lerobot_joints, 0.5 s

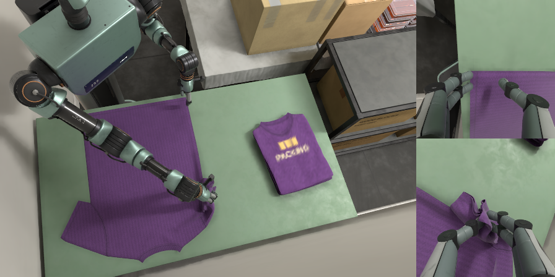R joints 39 -14 59 8 -81 9, 661 -37 76, 25 34 -91, 97 -8 23, 1, tips 0 -9 144, 12 9 145, -12 9 145. L joints -30 16 137 22 -96 160, 283 232 47, 13 -16 -98, 81 -55 20, 45, tips 0 32 145, 12 -30 147, -12 -30 147. Torso joints 751. Base. Camera 719 -263 1364, -16 30 -94, 75 66 8
{"right_j1.pos": 38.6, "right_j2.pos": -13.5, "right_j3.pos": 58.7, "right_j4.pos": 7.8, "right_j5.pos": -80.7, "right_j6.pos": 8.9, "right_grip.pos": 1, "right_thumb_x.pos": 0.0, "right_thumb_y.pos": -8.9, "right_thumb_z.pos": 143.9, "right_index_x.pos": 11.5, "right_index_y.pos": 9.2, "right_index_z.pos": 145.3, "right_middle_x.pos": -11.5, "right_middle_y.pos": 9.3, "right_middle_z.pos": 145.2, "left_j1.pos": -29.5, "left_j2.pos": 16.2, "left_j3.pos": 137.0, "left_j4.pos": 22.0, "left_j5.pos": -96.5, "left_j6.pos": 159.5, "left_grip.pos": 36, "left_thumb_x.pos": 0.0, "left_thumb_y.pos": 31.7, "left_thumb_z.pos": 145.4, "left_index_x.pos": 11.5, "left_index_y.pos": -30.2, "left_index_z.pos": 146.9, "left_middle_x.pos": -11.5, "left_middle_y.pos": -30.2, "left_middle_z.pos": 146.9, "t1.pos": 751.2, "forward.pos": 0.0, "left.pos": 0.0, "turn_left.pos": 0.0}

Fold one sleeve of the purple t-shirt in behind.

{"right_j1.pos": 38.6, "right_j2.pos": -13.5, "right_j3.pos": 58.5, "right_j4.pos": 7.8, "right_j5.pos": -80.7, "right_j6.pos": 8.9, "right_grip.pos": 0, "right_thumb_x.pos": 0.0, "right_thumb_y.pos": -6.6, "right_thumb_z.pos": 143.1, "right_index_x.pos": 11.5, "right_index_y.pos": 7.2, "right_index_z.pos": 144.6, "right_middle_x.pos": -11.5, "right_middle_y.pos": 6.6, "right_middle_z.pos": 144.2, "left_j1.pos": -24.8, "left_j2.pos": 6.0, "left_j3.pos": 133.9, "left_j4.pos": 12.9, "left_j5.pos": -104.8, "left_j6.pos": 155.8, "left_grip.pos": 43, "left_thumb_x.pos": 0.0, "left_thumb_y.pos": 36.2, "left_thumb_z.pos": 145.4, "left_index_x.pos": 11.5, "left_index_y.pos": -34.7, "left_index_z.pos": 146.9, "left_middle_x.pos": -11.5, "left_middle_y.pos": -34.7, "left_middle_z.pos": 146.9, "t1.pos": 751.3, "forward.pos": -0.1, "left.pos": 0.0, "turn_left.pos": 0.0}
